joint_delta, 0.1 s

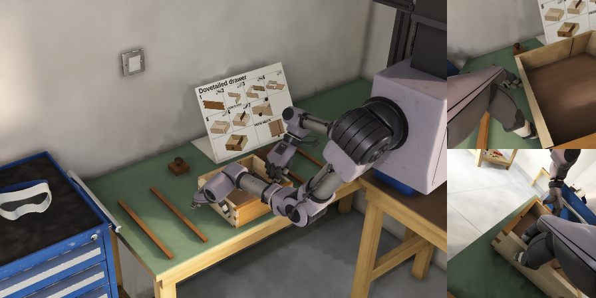R joints 34 -6 50 34 -84 -94, 544 -107 57, 2 2 -100, -5 100 2, 5, tips 15 36 124, 21 57 125, 5 55 125, -11 54 122, -29 52 109. L joints 22 -6 60 15 -46 0, 600 145 39, -2 -34 -94, -100 1 2, 96, tips 16 9 123, 25 -98 126, 5 -106 125, -16 -106 122, -40 -102 103. Torso joints 575. Base. Camera -543 1155 1281, 62 -56 -55, -67 -74 1

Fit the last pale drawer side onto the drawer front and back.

R498499502502499499495t501509497i500495498m500497498r500499500l499499500 L499501501501501500500t501500500i500499500m500500500r500500500l500500500 B500500500
